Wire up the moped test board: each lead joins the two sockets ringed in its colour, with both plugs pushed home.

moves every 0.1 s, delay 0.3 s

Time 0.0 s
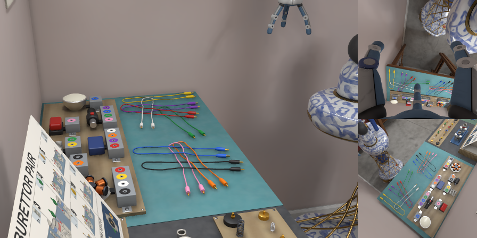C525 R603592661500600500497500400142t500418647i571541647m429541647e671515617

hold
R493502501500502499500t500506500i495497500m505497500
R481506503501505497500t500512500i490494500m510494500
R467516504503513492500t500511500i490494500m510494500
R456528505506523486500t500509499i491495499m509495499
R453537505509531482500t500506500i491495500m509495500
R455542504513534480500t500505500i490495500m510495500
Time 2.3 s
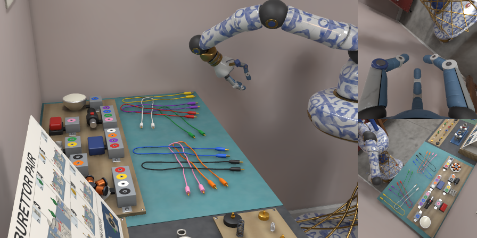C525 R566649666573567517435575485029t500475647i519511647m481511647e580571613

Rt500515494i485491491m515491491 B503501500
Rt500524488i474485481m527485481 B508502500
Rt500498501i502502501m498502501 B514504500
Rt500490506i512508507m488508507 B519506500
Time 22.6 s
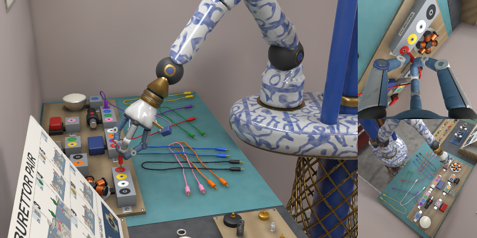C525 R462642506446578469428438468013t500473647i508495639m494496639e546536555

hold
hold
hold
hold
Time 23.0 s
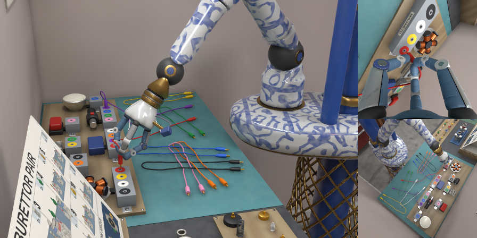C525 R462642506446578468429438468013t500473647i508495639m494496639e546536555

hold
hold
hold
hold
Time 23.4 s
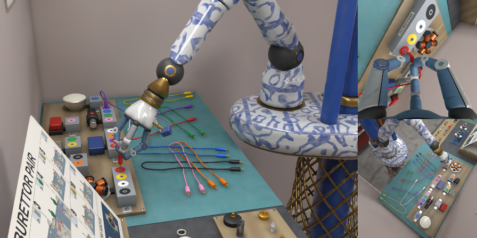C525 R462642506446578468429438468013t500473647i508495639m494496639e546536555

R499502501502500499500
R498503501504500498500
R498503500
R500503501501500500500
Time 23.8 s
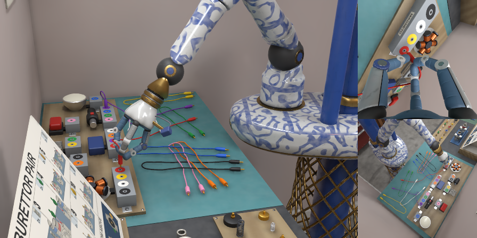C525 R462642506446578468428438468013t500473647i508495639m494496639e547536554

R499503502
R500504500
R501505499
R501505500
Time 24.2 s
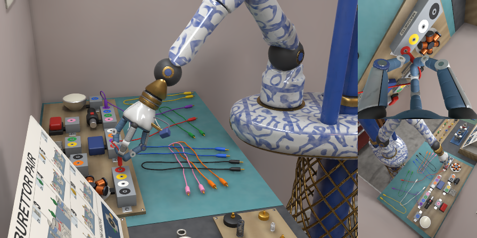C525 R462643506447580471428440466013t500473647i508495639m494496639e547537552

hold
hold
R500502500
hold
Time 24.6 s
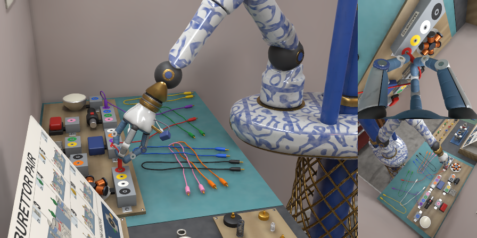C525 R462645506447580471428440466013t500473647i508495639m494496639e546538552

hold
hold
hold
hold
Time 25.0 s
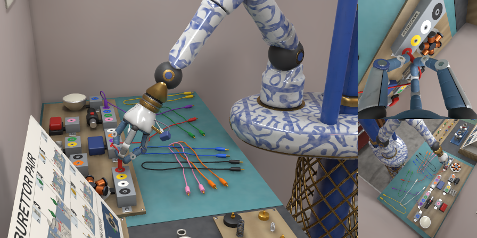C525 R462645506447580471428440466013t500473647i508495639m494496639e546538552

R501504500
R501507501
R501508501
R502509501t500501500
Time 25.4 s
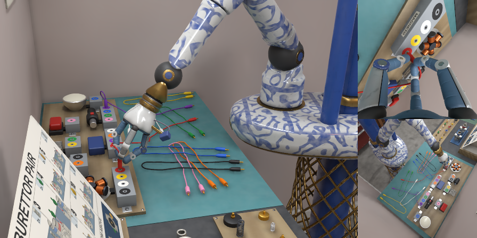C525 R462645506447580471428439466013t500473647i508495639m494496639e546538552

R502510500
R501511501
R502511501i482496488
R502513500m517495488
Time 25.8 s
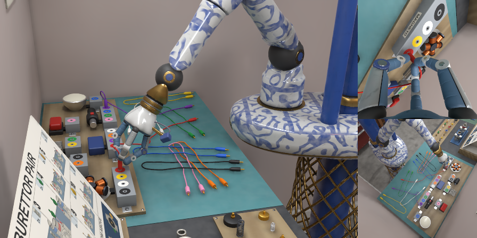C525 R462647506447579471428439466012t500474647i508497640m494497639e545539553

Rm518494487
R501512500
hold
hold
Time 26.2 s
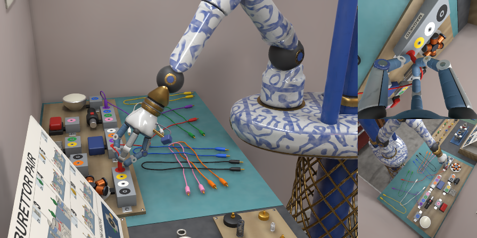C525 R463648507446579471429438467011t500474647i508500640m494500639e544539553

R500507499t500504499i507509506m490508507
R499503499t500506498i503506504m495505505
R498500499t500507498i501504503m497503504
R499495500t500503501i507506504m492506504
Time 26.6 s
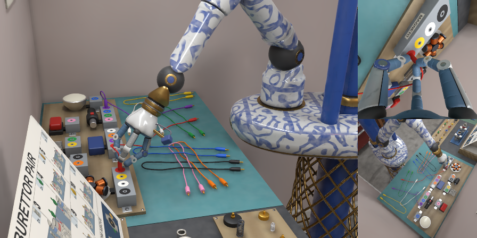C525 R463648507446579470429439467011t500474647i508500640m495501639e544539554

R505495502i506504503m490507504
R508497504t500499501m490507503
R510498506m493505502
R512498507m495504501
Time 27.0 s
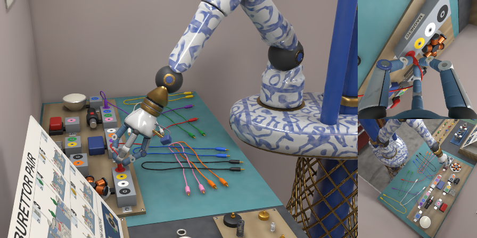C525 R463647506447580471428440466017t500481646i514508646m488506645e545538553

R508499505
Rm501499500
Rm504497499
hold
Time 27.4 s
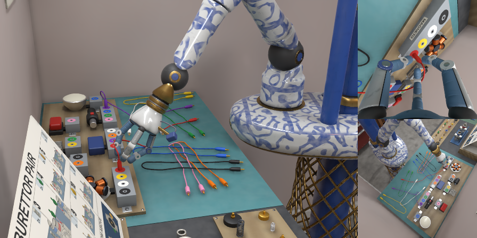C525 R467647509447580471428440466027t500480647i517509647m479513648e546536556

hold
hold
R504489504
R508476510
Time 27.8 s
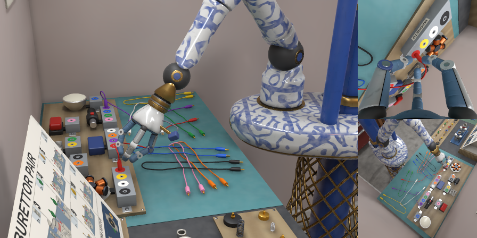C525 R467647509447580471428440466024t500480647i517509647m482511647e546536556

R514467523503500496500
R518467536506499491500
R520472547510499485500
R520481556513499480500
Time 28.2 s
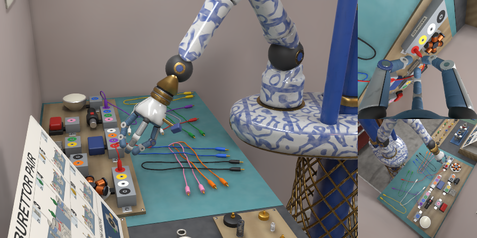C525 R471638514449581472427442465024t500480647i517510647m482510647e554530558

R519490560515499477500e506498501
R518497562516499475500
R518503561517499473500
R518508561518498472500
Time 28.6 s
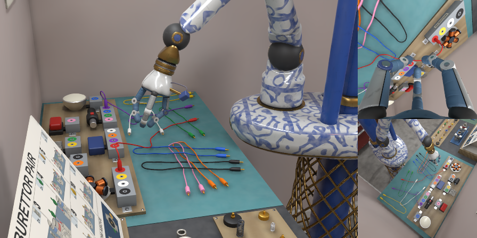C525 R480630536472595485416468456024t500480647i517510647m482510647e563525561

R518512560517498472500
R517515560517498472500e461528487
R517518560516498472500e457535487
R517522558516498472500
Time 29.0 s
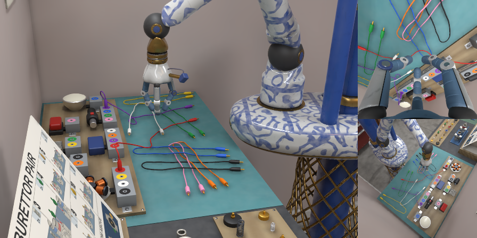C525 R488633563510599509414513451024t500480647i517509647m482510647e553530559

R518527557514499474500
R519530554513499476500
R519533549511499480500
R517535540508499485500
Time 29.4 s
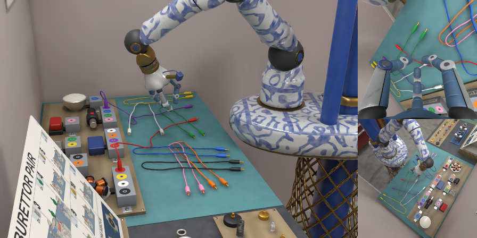C525 R497642588546584530428554457024t500480647i517510647m482510647e535545555

R513529527505499491500
R509520514e491517498
R505511505
hold
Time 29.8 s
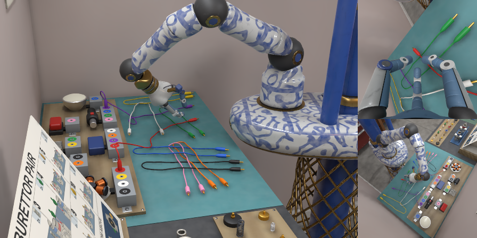C525 R504655605563567540444574464024t500480647i517510647m482510647e523561556

hold
hold
R506506505500501501500
R512512510
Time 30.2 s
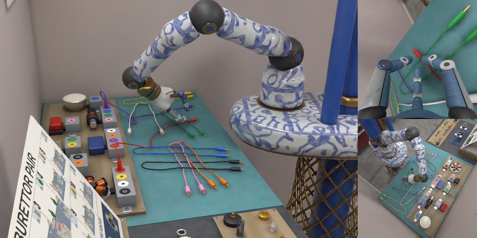C525 R505658607563567540444575464024t500480647i517510647m482510647e522563556

R512513510
R510513507500501500500
R507516504
R503519502
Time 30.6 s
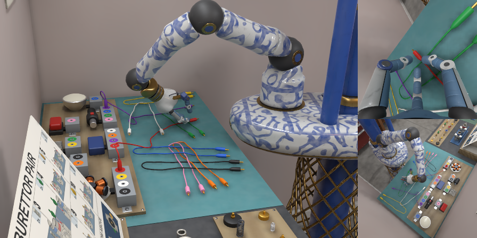C525 R509662610563567540443574465024t500480647i517510647m482510647e521564556

R503516501i501506502
Ri501512504m501510503
Ri502516505m500515504
Ri505516507m500518505
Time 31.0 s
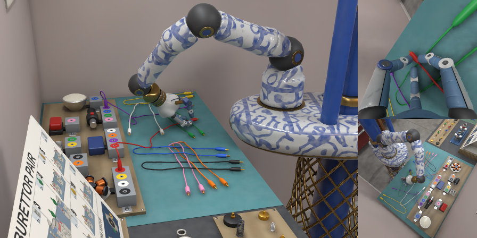C525 R509666610563567539443574465020t500480647i516498642m482498643e519566557

Ri505518507m499519505
Rt500495500i488505501m514505500
R504509503i478499489m522499489
Ri479499489
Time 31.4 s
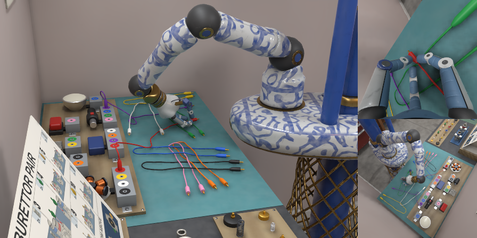C525 R510666610563567539443574465020t500480647i516498642m483498643e519566557

Rm517502491
Rm516502493
Rt500504499i486504494m516502493
Rt500506498m516502492
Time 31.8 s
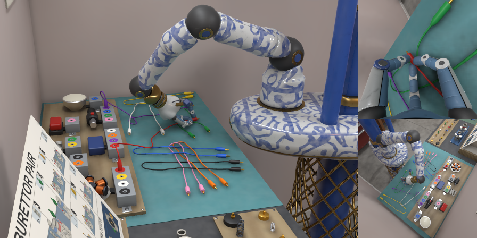C525 R510667611563567539443574465016t500473647i509493638m492493638e519567557

Rt500508497i487504494m517501491
Rt500510497
hold
hold
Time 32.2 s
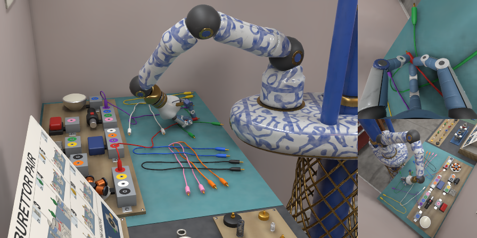C525 R510667611563567539443574465016t500474647i509493638m492493639e519567557

Rt500501500i479500486m520500487
Ri479501486m521500486
Rt500503499
Rt500506497m520501487
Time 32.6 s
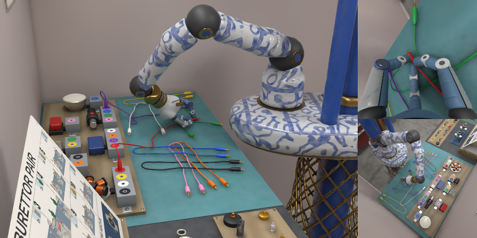C525 R510667611563567539443574465015t500475647i509493638m493493638e519567557

Rt500509496i480502488
Rt500512495
Rt500514494m519501488
hold
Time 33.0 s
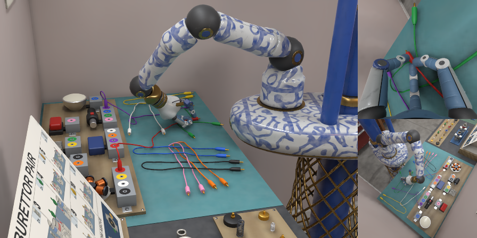C525 R510667611563567539443574465015t500473647i508493636m494493637e519567557

hold
Rt500500502
hold
R500497499t500501503
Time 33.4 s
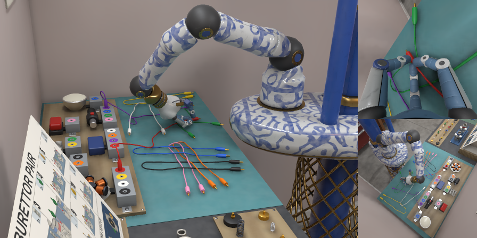C525 R510667611563567539443574465013t500476645i508494637m494494637e519567557

R498486497t500503501
R492473490499500505500t500505499i480499487m519499487e514477496
R485462481497500511500t500506495e525462495
R479458472495500517500e532454497
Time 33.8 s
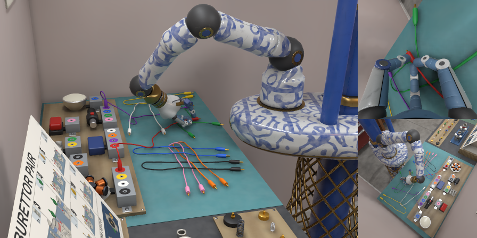C525 R510665610563567539443574465011t500476648i507495637m494495638e520565557

R475460467493501521500e537454500
R472465463492502525500
R470469461491502527500
R468473460490502528500
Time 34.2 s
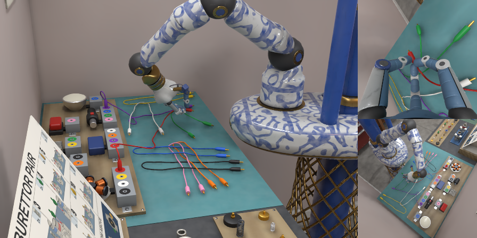C525 R501649599546582534427556460009t500479645i507496638m494496638e533547555

R467476458488502529500
R467480458488502529500t500494503
R467483458487503529500t500492505i479498486
R465487457486503528500t500491505i479499486m519499487
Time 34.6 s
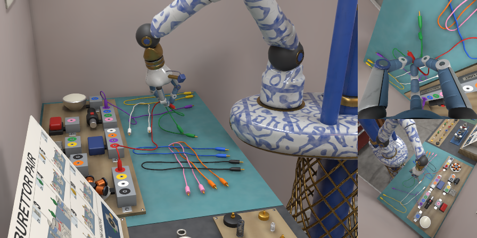C525 R487637581509598519411516457008t500479644i507496638m494496638e550532559

R464491456486502528500t500496502
R463497456487501526500t500502499
R463503456487501523500t500504498
R465513461489501519500
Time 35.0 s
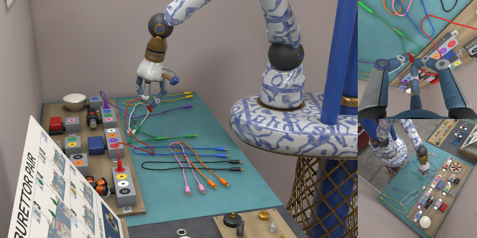C525 R471631562469595500412471462014t500470649i507496638m494496638e558526563

R469523467492501514500
R478526477495500509500
R487523488
R495515496
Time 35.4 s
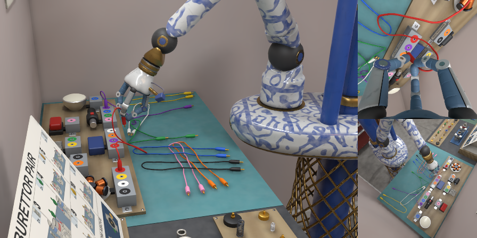C525 R456635545445582487423444470011t500474648i507496638m494496638e551529563

R499508499
hold
hold
hold
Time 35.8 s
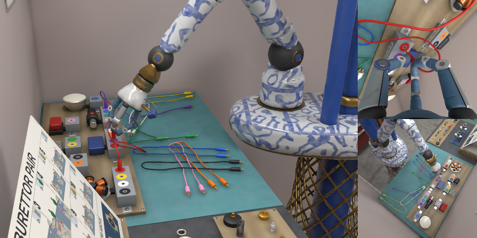C525 R452642541442580486425440471011t500474648i507496638m494496638e544533565

hold
hold
hold
hold
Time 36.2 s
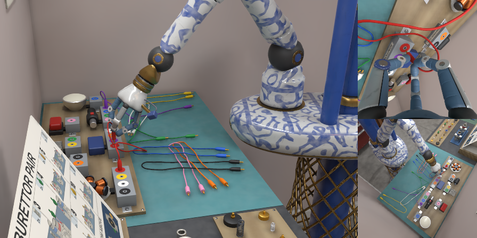C525 R452642542442580485425440471011t500474647i507496638m494496638e543533565

hold
hold
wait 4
R501503502495500500500
R502503502491500500500
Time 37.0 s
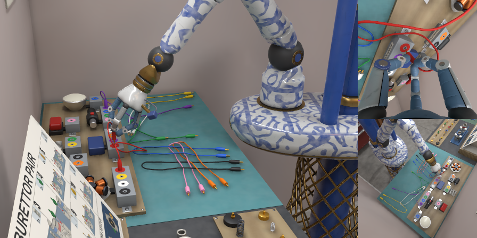C525 R452642542442580485425440471011t500474647i506496638m494496638e543533565

R500501502493500501500
R500501499
R500504499
R500505501
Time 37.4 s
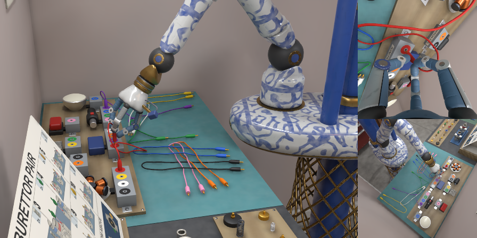C525 R453643542441578479425438476011t500474647i506497638m494496638e539533576

R501505500
R501505500
Rt500501499
hold
